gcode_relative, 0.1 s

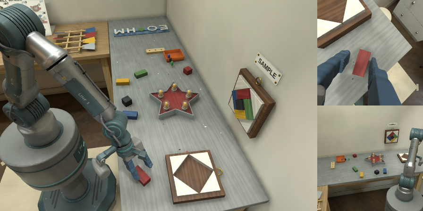R 471 -254 63, 22 -26 -94, -76 -65 1, 52. Base. Camera 526 -620 822, 6 70 -72, 100 -8 0

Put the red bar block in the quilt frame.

G91 G1 X0.3 Y0.2 Z-7.6 A0.0 B0.0 C-0.2 S52.1
